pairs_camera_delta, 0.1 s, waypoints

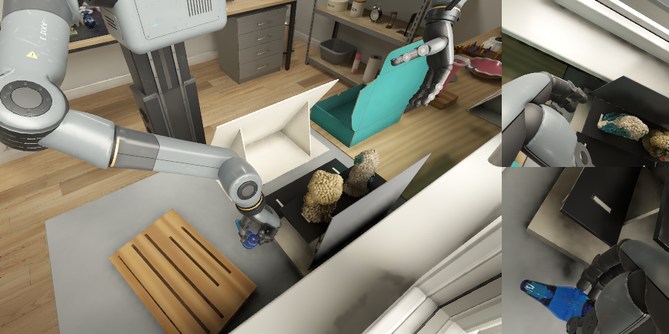R 6 183 676, -30 83 47, 88 4 48, 30, tips 17 22 124, 26 71 125, 6 67 125, -13 40 66. L 371 -199 605, -74 66 16, -67 -69 -27, 96, tips 17 13 122, 29 -106 123, 6 -107 125, -18 -107 121. Base. Camera 665, 0 -68 -73

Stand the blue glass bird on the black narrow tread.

R: position x=+0 y=+0 z=+0 rotation rx=+0.0 ry=+0.6 rz=+0.6 grip=-16 thumb thumb_x=+1 thumb_y=+16 thumb_z=-4 index index_x=-1 index_y=-6 index_z=-2 middle middle_x=+0 middle_y=-5 middle_z=-3 ring ring_x=+0 ring_y=+0 ring_z=-3 | L: position x=+0 y=-1 z=+0 rotation rx=-0.2 ry=+0.2 rz=+0.6 grip=-1 thumb thumb_x=+0 thumb_y=+0 thumb_z=+0 index index_x=+0 index_y=-1 index_z=+0 ring ring_x=+0 ring_y=+0 ring_z=+0 | base forward=+0 left=+0 turn_left=+0.0
